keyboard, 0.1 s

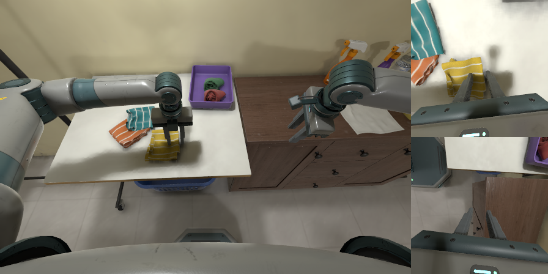R 295 499 350, 0 98 21, 9 -21 97, 40. L -117 598 383, -6 100 -1, 99 6 11, 39. Base. Head 0 56. Camera 1444, 0 83 56, 100 0 0

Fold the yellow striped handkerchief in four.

L> a2 x9
